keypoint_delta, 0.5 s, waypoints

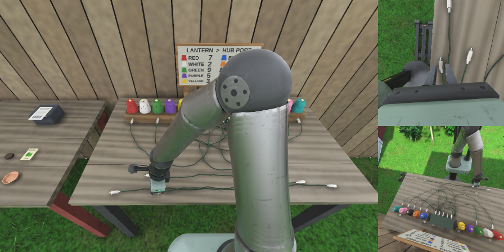R -140 653 282, -25 97 -5, -18 0 98, 22. Base. Head 0 46. Camera 703, 0 72 70, 100 0 0

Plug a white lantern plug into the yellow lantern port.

R500527499497499503499500494 B500500500
